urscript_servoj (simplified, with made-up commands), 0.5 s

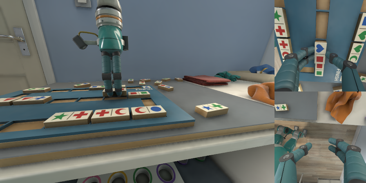R joints 126 120 -66 125 -60 107 -73, 335 -388 217, -1 0 -100, 37 -93 0, 44, tips 0 -31 146, 12 30 146, -12 30 147. L joints 129 63 -89 122 -79 78 99, 425 98 57, -1 -1 -100, 97 26 -1, 25, tips 0 21 145, 12 -21 147, -12 -21 146. Torso joints 321. Base. Head 6 17. Camera 180 9 127, 95 10 -30, 10 -100 0
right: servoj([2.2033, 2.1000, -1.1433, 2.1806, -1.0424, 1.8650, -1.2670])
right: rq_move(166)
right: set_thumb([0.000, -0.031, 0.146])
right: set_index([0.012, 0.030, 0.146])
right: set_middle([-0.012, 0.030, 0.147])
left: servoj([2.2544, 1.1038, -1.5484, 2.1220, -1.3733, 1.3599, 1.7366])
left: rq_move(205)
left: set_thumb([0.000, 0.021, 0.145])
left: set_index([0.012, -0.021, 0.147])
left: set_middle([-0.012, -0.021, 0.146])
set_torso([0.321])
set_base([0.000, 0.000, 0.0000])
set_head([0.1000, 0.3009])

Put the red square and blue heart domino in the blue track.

left: servoj([2.2319, 1.0953, -1.5580, 2.1173, -1.3925, 1.3455, 1.7344])
left: rq_move(236)
left: set_thumb([0.000, 0.010, 0.142])
left: set_index([0.012, -0.012, 0.144])
left: set_middle([-0.012, -0.013, 0.144])
set_head([0.0984, 0.3012])
